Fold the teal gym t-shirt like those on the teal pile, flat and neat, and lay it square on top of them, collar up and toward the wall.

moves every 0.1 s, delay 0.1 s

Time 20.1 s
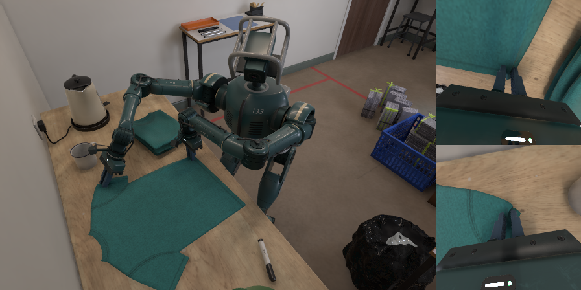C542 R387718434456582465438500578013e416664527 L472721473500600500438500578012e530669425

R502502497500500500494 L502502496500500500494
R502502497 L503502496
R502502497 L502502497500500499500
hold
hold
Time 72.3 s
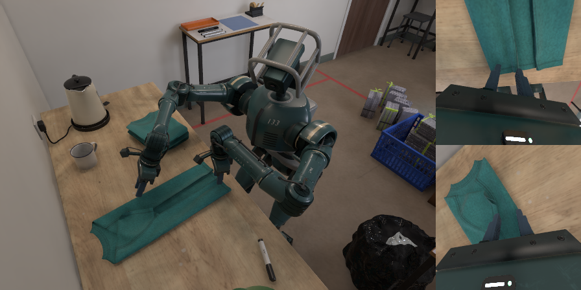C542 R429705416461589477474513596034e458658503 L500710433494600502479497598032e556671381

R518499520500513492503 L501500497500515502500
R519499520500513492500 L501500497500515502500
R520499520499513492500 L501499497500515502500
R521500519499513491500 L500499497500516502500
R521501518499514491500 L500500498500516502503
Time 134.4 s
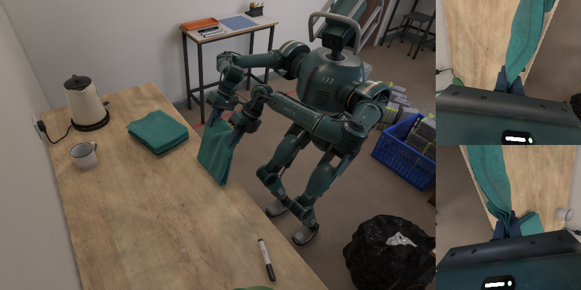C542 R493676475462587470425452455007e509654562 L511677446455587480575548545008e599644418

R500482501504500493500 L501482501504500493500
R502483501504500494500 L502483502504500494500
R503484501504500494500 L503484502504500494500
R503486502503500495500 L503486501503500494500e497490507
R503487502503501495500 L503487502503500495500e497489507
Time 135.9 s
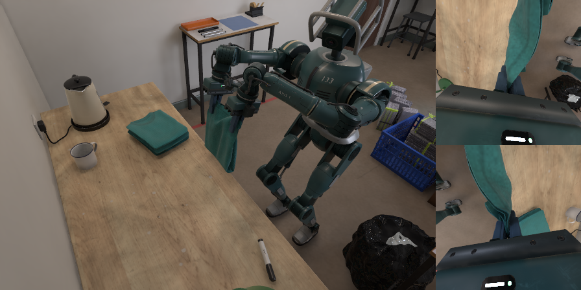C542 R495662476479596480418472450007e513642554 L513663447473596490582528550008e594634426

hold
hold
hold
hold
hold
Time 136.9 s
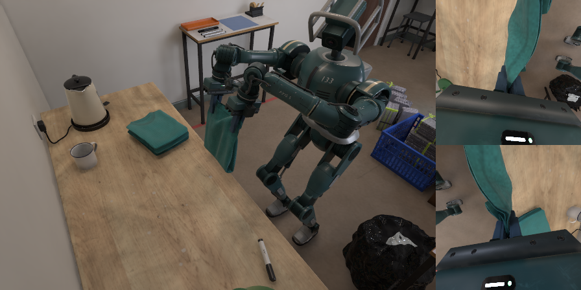C542 R496661476480596481417473451007e513642554 L514662447474596491583527549008e594635425

R519492500502504496500e505483500 L515493498502504496500
R521492501502504496500e505483499 L517492498502504496500
R524492501502505496500e505484499 L519492498502505496500
R527491500502506496500e506483498 L521491497502506495500
R529492499502506495500e508481497 L522491496502506495500e512494493
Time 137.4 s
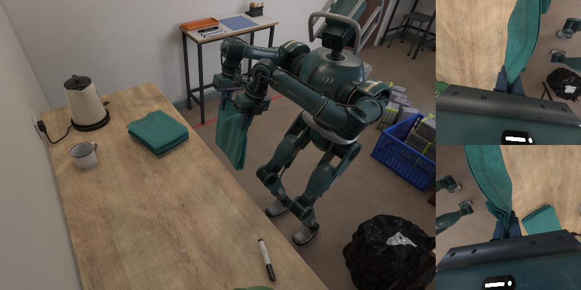C542 R507657476485598486412480457007e515634553 L522658446479598497588520543008e598634422

R530492499502506495500e509481497 L523492496503507495500e516490492
R532493499502507496500e510481497 L525493496502507495500e520488491
R534494498502507496500e510482496 L527495495502507496500e521490491
R535496497501507496500e509487494 L528496494501507496500e522494490
R536497496501507496500 L528497494501508497500e522495490
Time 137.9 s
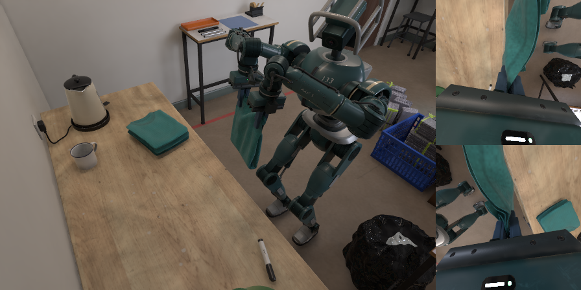C542 R523654476491599491406488467007e520624552 L535655443487599502594512533008e607629418

R538497496501508497500 L529497494501508497500e523495490
R539497496501508497500 L530498493501508496500e523497490
R539497495501508497500 L530497492501508496500e524496492
R538498494501507497500 L529498492501508497500e525495493
R538498493500507497500 L529498492501507497500e525497493
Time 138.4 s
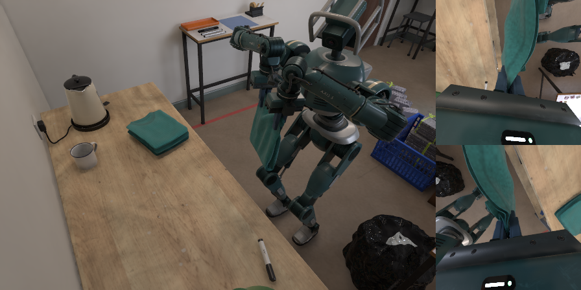C542 R543653473495600493402494481007e524620546 L550654440493600505598506520008e619627413

R538498493500507497500 L529498492500507497500e525496494
R537499493500507498500 L529499492500507497500e525496495
R535499493500507498500 L528499492500507498500e524499495
R534499492500507498500 L527499492500507498500e522504494
R532499492500506498500 L525499492500507498500e521502496
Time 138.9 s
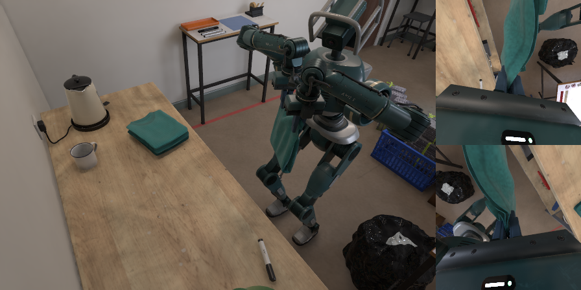C542 R562652470498600494400498493007e531616539 L565653435497600506600502508008e632625410

R531499492500506499500 L523499492500506498500e522499498
R529499493500505499500 L521499493500505499500e520500498
R526499493500505499500 L520499493500505499500
R523499493500504499500 L518500493500505499500
R520500494500504499500 L516500494500504499500
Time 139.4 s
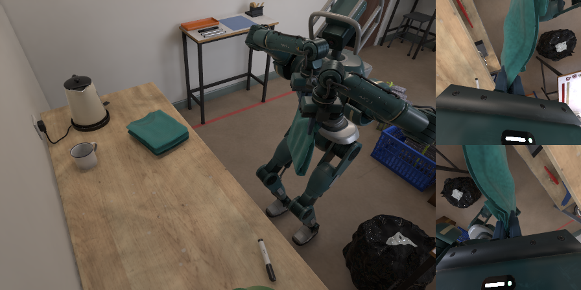C542 R577652466499600494400500503007e539614532 L577653431500600506600500498008e643626408

R518500495500504499500 L514500495500504500500
R515500496500503500500 L512500496500503500500
R509500497 L507500498
hold
hold
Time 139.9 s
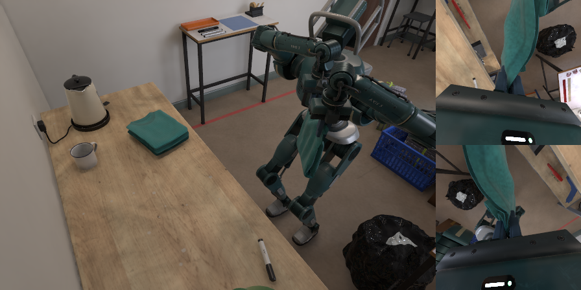C542 R585652464499600495400500507007e545613528 L582653429500600506600500493008e648629407

L500500500500501500500
hold
hold
hold
hold
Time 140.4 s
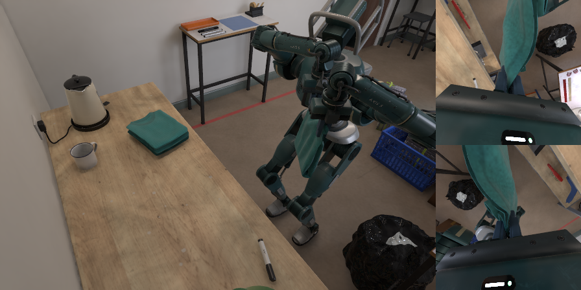C542 R584652464500600494400500507007e545613528 L582653430500600506600500493008e648629407

hold
B501500499
B507499493
B516497482
B527495470
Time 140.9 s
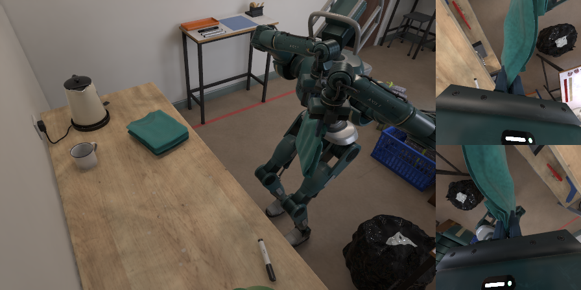C542 R583651464499600494400500508007e544613528 L580652429500600506600501491008e647629407

B537493458
B547492447
B555490438
L498500500 B561488431
B564486426
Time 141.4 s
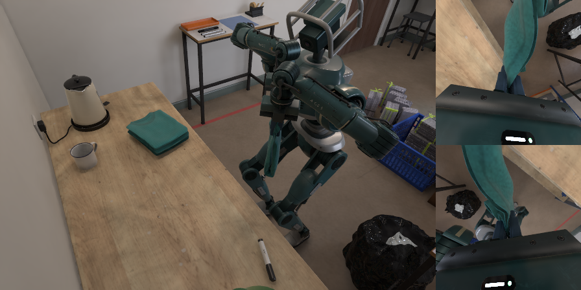C542 R549652465498600495403500526007e524613534 L540653432501600506597500474008e607629398

B567485422
B569484421
B569485421
B566486424
B562487428
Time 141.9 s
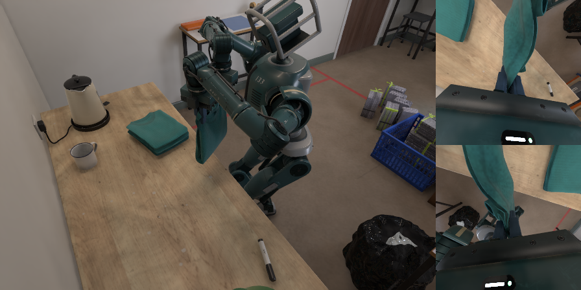C542 R497652480497600495414500552007e494613553 L480653450503600505585500448008e535629399

B556488435
B549490444
B541492453
B531494464
B520497477
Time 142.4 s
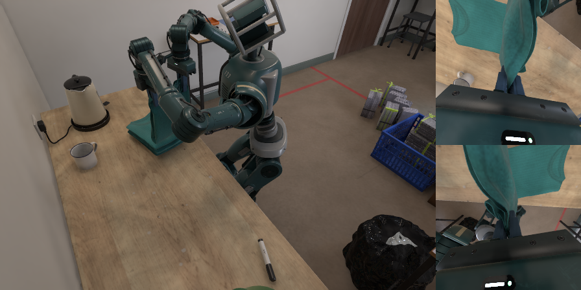C542 R463652500496600496427500568007e474613574 L440653475504600504573500431008e480629415

B510499489
hold
hold
hold
hold
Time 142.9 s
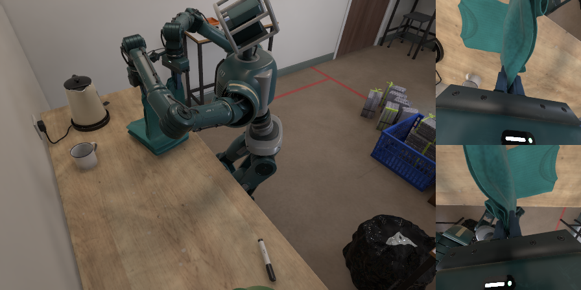C542 R459652503496600496429500570007e471613578 L435653479504600505571500429008e470629419

hold
hold
hold
hold
hold
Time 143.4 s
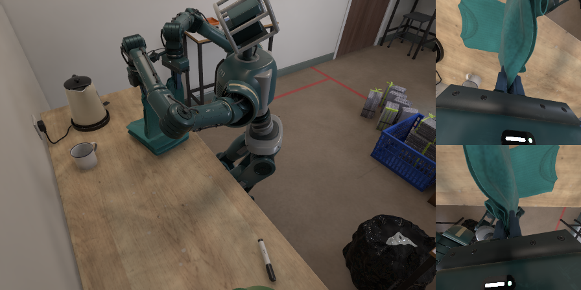C542 R459652503496600496429500571007e471613578 L435653479504600505571500429008e470629419

hold
hold
hold
hold
hold
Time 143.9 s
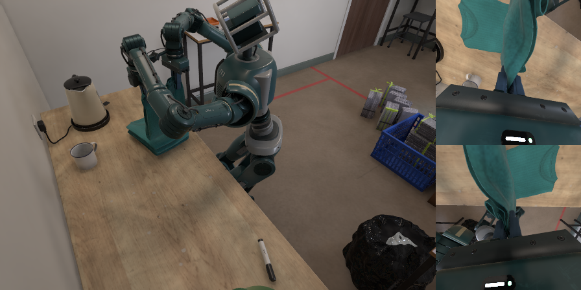C542 R459652503496600496429500571007e471613578 L435653479504600505571500429008e470629419

hold
hold
hold
hold
hold
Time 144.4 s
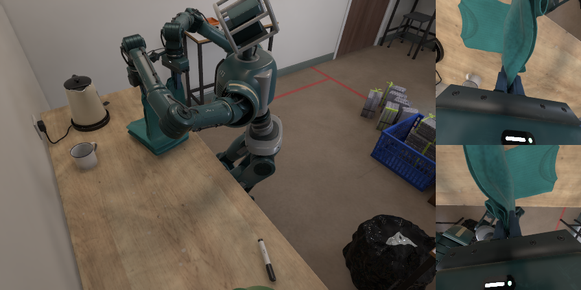C542 R459652503496600496429500571007e471613578 L435653479504600505571500429008e470629419

hold
hold
hold
R502502499 L502502498
R504504497499500499500 L504504497499500499500
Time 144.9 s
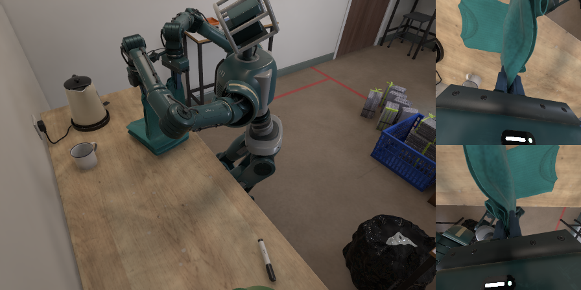C542 R459652503496600496429500571007e471613578 L435653479504600505571500429008e470629419

R506506495 L506506495
R507507494499500499500 L507507494499500499500
R508508493499499499500 L508508493499500498500
R508508493498499498500 L508508492498500498500
R507508493 L508508492498500498500
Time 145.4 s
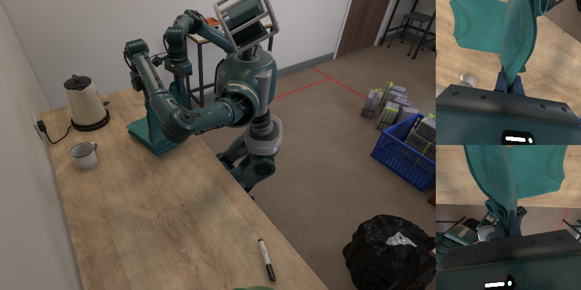C542 R462655500498600494428503570007e470614577 L438656476506600503571497430008e472631416

R507508494499500498500 L507508493498499499500
R506507495499500499500 L506507495499499499500
R505505496499500499500 L505505496499500499500
hold
hold
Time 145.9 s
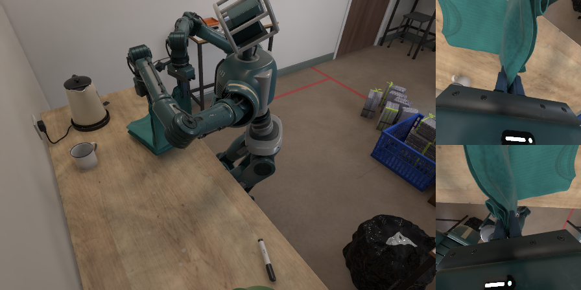C542 R465659498500600492428506570007e469616576 L442660473508600500572494431008e474634414

R500500500
L500500500
hold
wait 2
R501500499
hold
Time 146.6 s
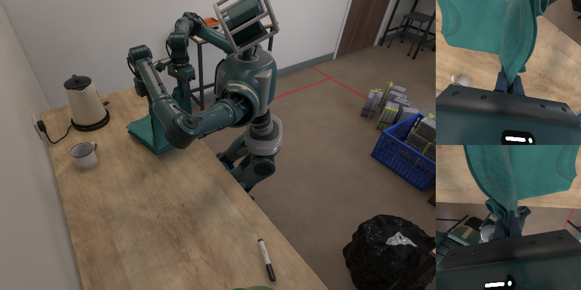C542 R465659498500600492428506570007e469616576 L442660473508600500572494431008e474634414

hold
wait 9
R499503502499500500500 L499503501
R497506503499500499500 L497506503499500499500
R495508504499500499500 L495508504
R494508505499500499500 L494508505499500499500
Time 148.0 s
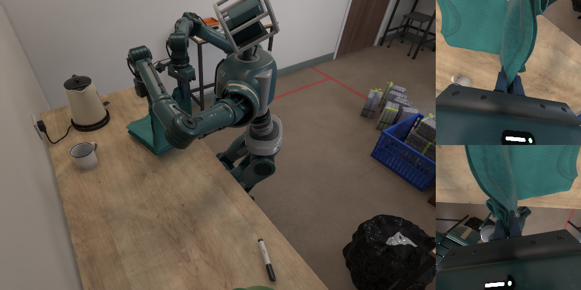C542 R465660498501600491428507569007e468617577 L441661473509600500572494431008e474634414

R494507506499500499500 L493507506499500499500
R492506508499500498500 L492505508499500498500
R490504510498500498500 L490504511498501498500
R488503512498500498500 L488504512498501498500
R487503513498500498500 L486503513498500498500e488491514
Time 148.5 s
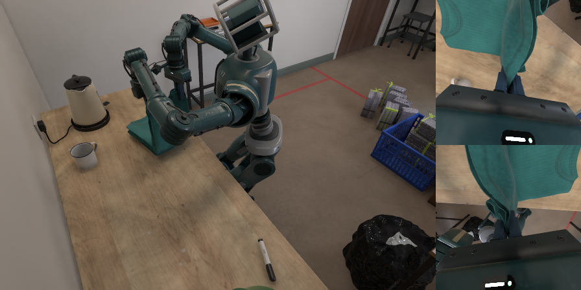C542 R461663501503599489428510569007e466620581 L437664477511599498571490431008e469633418

R486504514498500498500 L486504514498500498500e489488515
R486506514498500498500 L486505514498500498500e490487516
R486507514498500497500 L486507514498500498500e488490518
R486510513497500497500 L486509513497500497500
R486511513497501497500e496511517 L486511514497501497500
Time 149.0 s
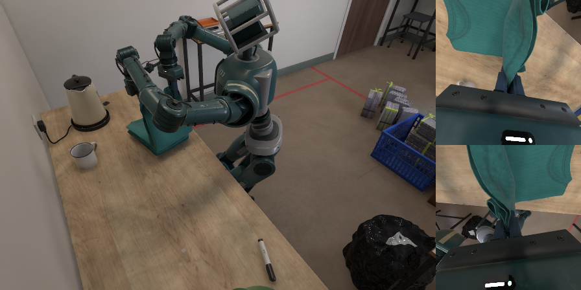C542 R454666509507599485429515568007e463625589 L430667484515599494571485431008e463628426

R487513513497500496500e497511516 L486513514497501497500
R487514513496500496500 L486514514496500497500
R486515513496500496500 L486515513496500496500
R486515513496500497500 L487515513497500496500
R487515513497500497500 L487515513497500496500e488499521
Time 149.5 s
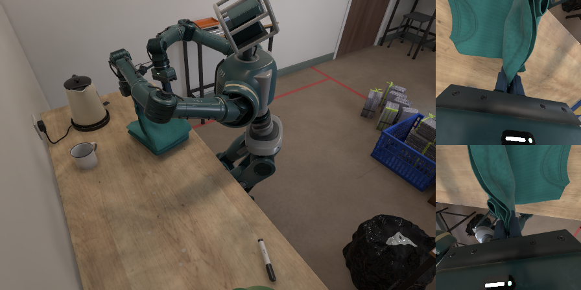C542 R447673515513597479430524567007e461632598 L423673491521597488570476432008e454628437

R489516512497500496500 L488515513497500497500e490494523
R489516512497500496500 L488516512496500497500e490497523
R489517511497501497500 L488516511497500497500e489503521
R489517510497500497500 L489517510497500497500
R490517509497500497500 L490516510497500497500
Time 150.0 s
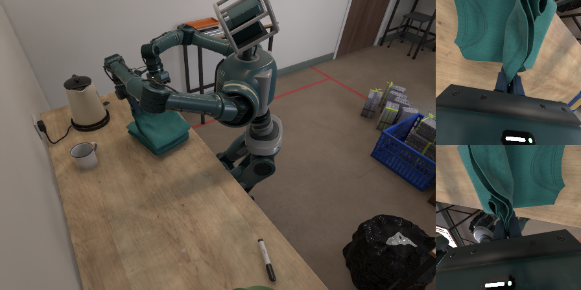C542 R440681522519595474432532566007e459639604 L416682497527595482568468434008e448628448

R491516509497500497500 L491516509497500497500
R492515508497500497500 L491515508497500497500
R492514508497500497500 L492515507498500498500
R493514507498500498500 L493514507498500498500
R494514506498500498500 L494513507498500498500
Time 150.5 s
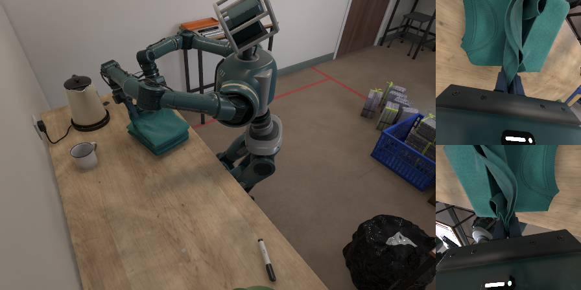C542 R436689526524592469434539564007e459647608 L412690502532592478566461436008e443633457

R495513505498500498500 L495513506498500498500
R495512505 L495512505498500498500
R496510504499500499500 L496511504
R497509503499500498500 L496509503499500499500
R497508503 L497508502499500499500
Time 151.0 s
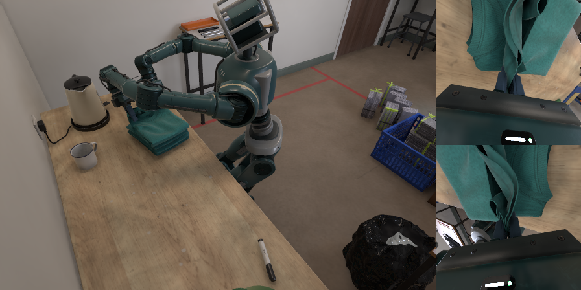C542 R433695529527590466435543563007e459652610 L409696505535590475565457437008e441638464

R498505501499500499500 L498504502
hold
L500500500
hold
hold
hold
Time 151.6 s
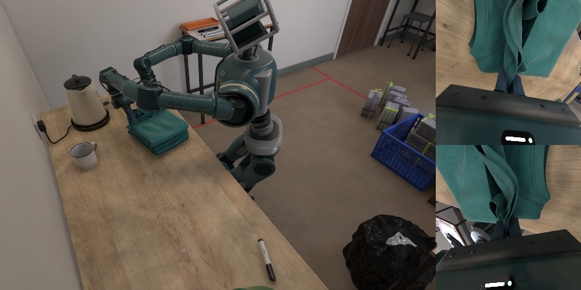C542 R432698530528589465436545562007e459654610 L408698505536590474565456438008e440639465

R499503502499500500500 L499503502499500499500
R498506503498500499500 L498506503498500498500
R497508504498500498500 L497508504497500497500e499504514
R496508504498500498500e501503502 L496508503
R497507503 L496507504499501499500
R497505503 L497506503
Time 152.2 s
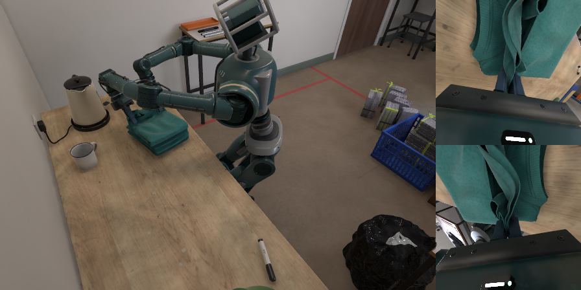C542 R431701531530588463436547561007e459656611 L407701507538588472563453439008e439641470

R498504502 L498504502500500500500
hold
hold
hold
R499501501501500500511 L499501501500500500515
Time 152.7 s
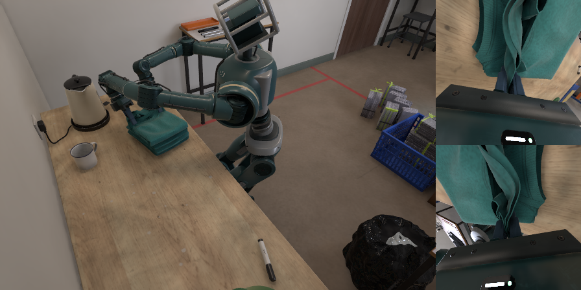C542 R430702531530588462436548560007e459657611 L406703507539588471563452439008e439642472

R498501502501500500521 L498501502500500500520
R497499503 L497501503
R496498504500500500515 L496499503500500500516
R495499505 L495499505501500501500
R494500506501500501504 L494499506501500501503
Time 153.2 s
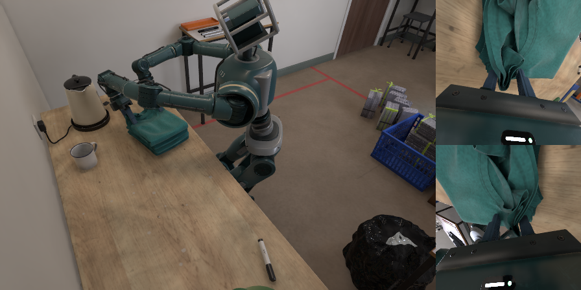C542 R429701533531588463437548561038e459656611 L405703509539588471563452439038e439643474

R493501506502500502500 L493500506502500502500
R492501507503501503500 L493501506502500503500
R492502507503500503500 L493501506503500504500
R492502508503500504500 L493501508504500504500
R492503508504500505500 L492502508504500504500
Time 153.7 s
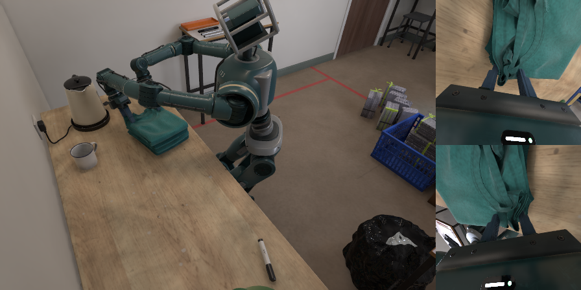C542 R425702536527590466435543563040e459655611 L401703512534590475565458437040e439644476

R491502509505500505500 L491502508505500505500
R491503509506500505500 L491502508505500505500
R491503508506500506500 L491502508506500506500
R492502508505500506500 L491502509506500506500
R492501508505500505500 L491501508505500505500e501497498
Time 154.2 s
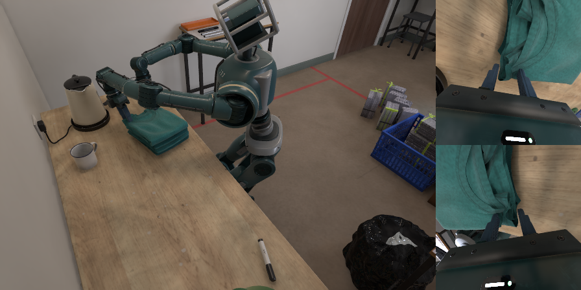C542 R421703541518595475432530566041e459653611 L397704516526595483568470434040e439644476

R491500508505500505500 L492501508504500505500e500496500
R491500508505500505500 L492500508505500505500
R492499508505500505500 L492499508505500505500
R492498507505500505500 L492497508505500505500
R493494507504500505500 L493494507504500505500
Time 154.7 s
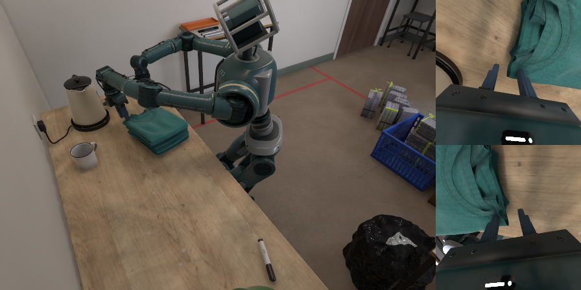C542 R416703545509598483429518568041e460650611 L393704520518598492570482431040e439643475

R495490505504500504500 L494489505504500505500
R497484503504500504500 L497484502504500504500
R500480500503500503500 L500480500504500503500
R502477498503500503500 L503478498503500503500
R504477496503499503500e502483496 L504477496502500503500e505485487
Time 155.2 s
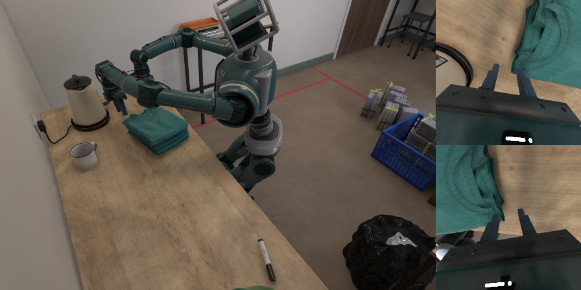C542 R415696546502599490429509569041e460645611 L391697522510599499571492430040e440639471

R504478495e502483495 L505478496502500502500e505485489
R504482496501500501500 L505482496
R502489498 L503490497501500500500
hold
hold
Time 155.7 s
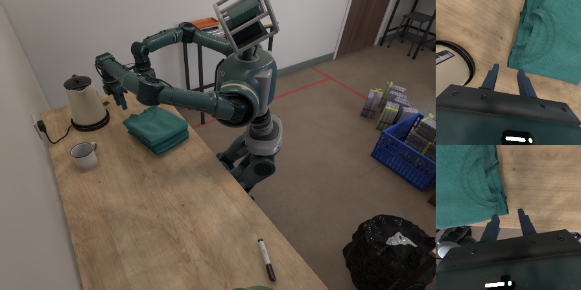C542 R417687545500600492428505569041e461638609 L393688520508600501572495430040e442634466

L500500501
hold
hold
R501495500500499500508 L502494498500499500509
R503490501501498501516 L505488496500498501517
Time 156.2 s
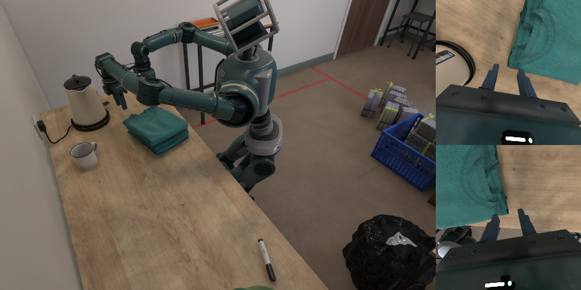C542 R417687545500600492428505569041e461638609 L393688520508600501572495430040e442634466

R505485502501497501500 L508482495501497501500
R507483503501496501512 L509480494501496501516
R508480504500496501500 L511477492501495501500
R509478504500496501508 L513476490500495501508
R511478505501495501500 L516475488501494501500e511484482
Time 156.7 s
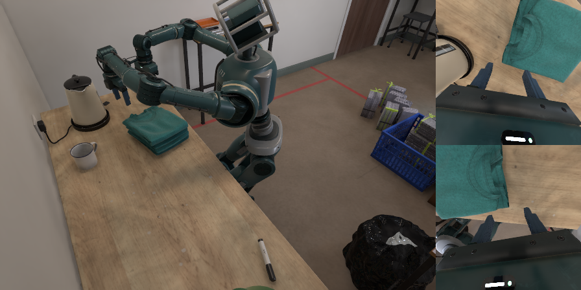C542 R420678546498600493424503565069e462635611 L397678517505600503576498436069e444629460

R513478505501494502509 L518477487501494502509
R515479506501493502500 L520478486501493502500
R517480507502492502508 L521479485501492502508
R518481508502491502500e509487510 L522481484502491502500
R519482508502491502508 L524482483502491502509
